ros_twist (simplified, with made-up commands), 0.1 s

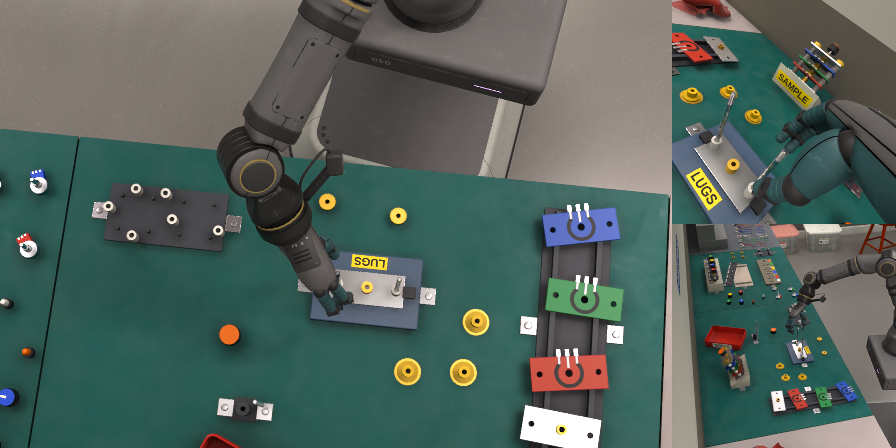R 513 -13 99, -10 28 -95, 87 49 6, 42, tips 13 13 105, 18 68 106, 3 66 106. Base. Camera 703 50 1344, -20 -6 -98, -27 96 -1

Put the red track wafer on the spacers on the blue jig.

twist: {linear: {x: 0.005, y: 0.202, z: 0.033}, angular: {x: -0.09, y: -0.02, z: -0.20}}
gripper: {position: 0.060}
thumb: {thumb_x: 0.000, thumb_y: 0.000, thumb_z: 0.000}
index: {index_x: 0.000, index_y: 0.000, index_z: 0.000}
middle: {middle_x: 0.000, middle_y: 0.000, middle_z: 0.000}
cmd_vel: {linear: {x: 0.000, y: 0.000}, angular: {z: 0.00}}
